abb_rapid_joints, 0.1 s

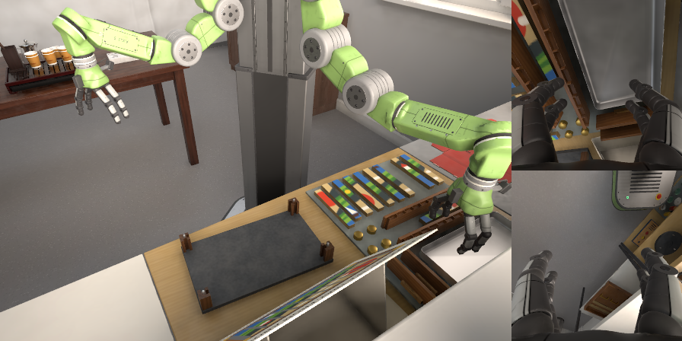R joints 35 -41 89 69 108 162 -17, 349 -385 235, 0 0 -100, 0 100 0, 126, tips 18 -74 147, 18 74 147, -18 74 147, -18 -74 147. L joints 63 11 39 46 140 119 -69, 302 631 87, 0 -2 -100, 83 56 -1, 96, tips 18 56 147, 18 -56 147, -18 -56 147, -18 56 147. Torso joints 743. Base. Camera 1004 442 721, -71 -34 -61, -41 91 -3
T_ROB_R: MoveAbsJ [35.2,-40.8,89.4,68.9,107.9,161.8,-17.4], vmax, fine, tool0;
T_ROB_R: g_MoveTo 126.1;
T_ROB_R: Set_thumb [18.4,-73.8,146.7];
T_ROB_R: Set_index [18.4,73.6,146.7];
T_ROB_R: Set_middle [-18.4,73.6,146.7];
T_ROB_R: Set_ring [-18.4,-73.6,146.7];
T_ROB_L: MoveAbsJ [63.2,10.5,39.5,45.9,139.9,119.3,-69.4], vmax, fine, tool0;
T_ROB_L: g_MoveTo 95.5;
T_ROB_L: Set_thumb [18.4,55.6,146.9];
T_ROB_L: Set_index [18.4,-55.9,146.6];
T_ROB_L: Set_middle [-18.4,-55.9,146.6];
T_ROB_L: Set_ring [-18.4,55.9,146.6];
Set_torso [743.3];
Set_base [0.0,0.0,0.0];

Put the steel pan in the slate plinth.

T_ROB_R: MoveAbsJ [35.2,-40.9,89.3,69.0,107.9,161.8,-17.3], vmax, fine, tool0;
T_ROB_L: MoveAbsJ [66.5,23.5,29.0,38.7,143.6,111.4,-59.1], vmax, fine, tool0;
T_ROB_L: g_MoveTo 95.6;
T_ROB_L: Set_thumb [18.4,55.8,146.9];
T_ROB_L: Set_index [18.4,-56.2,146.6];
T_ROB_L: Set_middle [-18.4,-56.2,146.6];
T_ROB_L: Set_ring [-18.4,56.2,146.6];
